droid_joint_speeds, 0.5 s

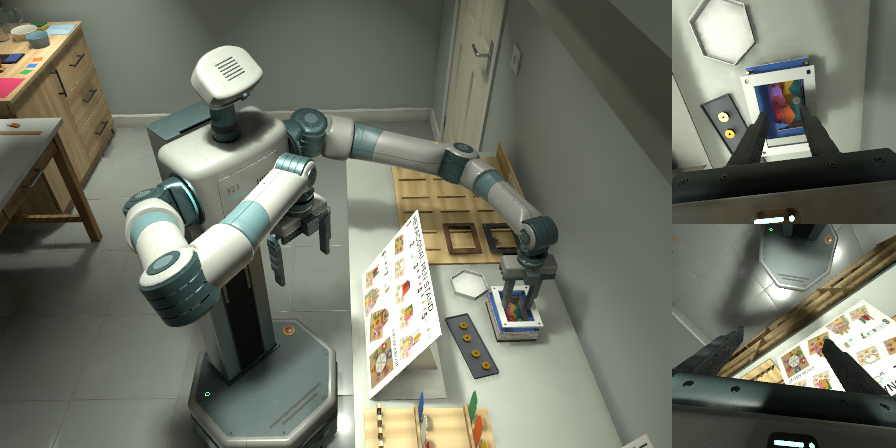R joints 113 22 -82 132 -64 88 -69, 359 -45 337, 0 0 -100, 0 100 0, 128. L joints 71 45 -68 74 75 -94 -18, 702 400 93, 0 0 -100, 70 71 0, 51. Torso joints 739. Base. Camera 1036 -586 1227, -54 52 -67, 71 71 -3

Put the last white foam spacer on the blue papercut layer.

[0.00, 0.00, 0.00, 0.00, 0.00, 0.00, 0.00, 0.00, -0.02, 0.04, 0.01, 0.04, 0.01, 0.01, 0.00, 0.58, 0.000, 0.000, 0.000, 0.000]
